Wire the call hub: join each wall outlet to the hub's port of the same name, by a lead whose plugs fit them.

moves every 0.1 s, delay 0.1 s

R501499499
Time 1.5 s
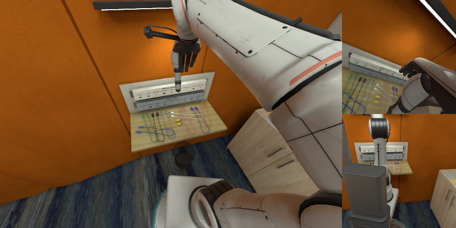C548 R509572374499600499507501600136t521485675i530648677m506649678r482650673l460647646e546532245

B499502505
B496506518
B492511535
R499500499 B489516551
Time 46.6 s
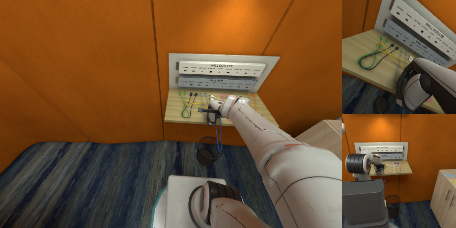C548 R558635360496600504522496598000t525557655i527574656m509562592r486558582l469558574e534536230

R499498498496500499500m500502498r500502498l500501498
R499494495492500498500m500502498
R498493490489501498500r500502499
R496496483486501499500
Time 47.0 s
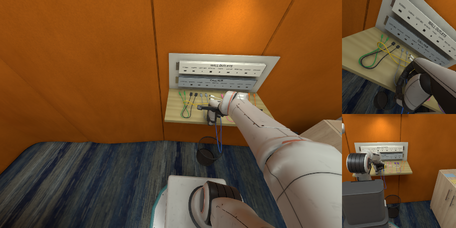C548 R558634358498600497522504598000t525557655i527574657m509564589r486560580l469560572e535536230

R495499479483502500500
R495501477482502501500
R495503476483502501500
R494506475484501501500
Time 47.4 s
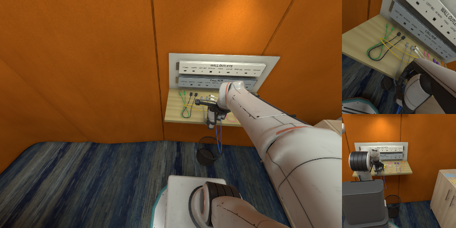C548 R555634347497596473524527593000t525557655i527574657m509564589r486561579l469560572e537535233

R494509475486501500500
R494511474487501500500
R494513473488501500500
R494515475489501500500
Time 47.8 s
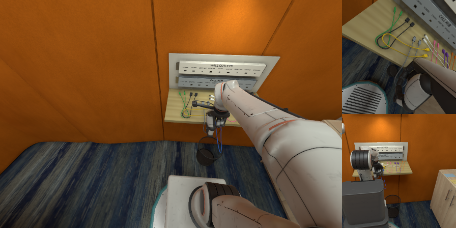C548 R552637335496589455526544586000t525557655i527574657m509564589r486561579l469560572e538534235

R495515480492501501500
R496515483494501501500
R498516485496500500500
R498517487497500500500
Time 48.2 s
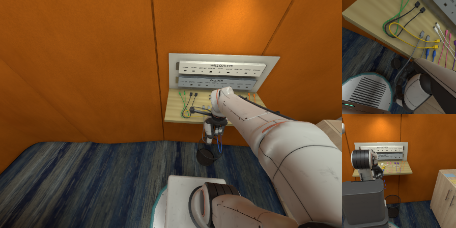C548 R550644326495584446527553580000t525557655i527574657m509564589r486561579l469560572e539534236

R498517488498500500500
R498516490498500500500
R499509494
R500503498
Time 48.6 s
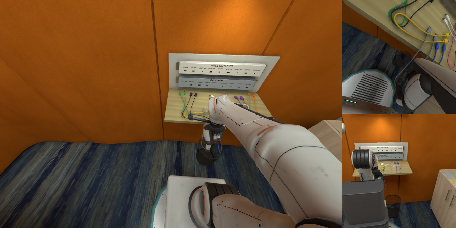C548 R549651321495582443527556578000t525557655i527574657m509564589r486561579l469560572e539533237

hold
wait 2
Ri501492495m500500501
Rt500503497i500498497m500499505r500499502l501498503
Rt500493499i499508499m500497511r500498505l501498504
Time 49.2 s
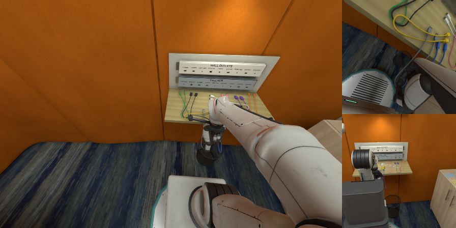C548 R549651321495582443527556578000t525557655i527574657m509564589r486561579l469560572e539533237

Rt500488500i498513500m500496511r500499509l501498508
Rt500488501i498513501m499500511r500498507l500498506
Rt500494501i499507501m499502505r500499503l500499503
Ri500502500m500501503r500500503l500500502
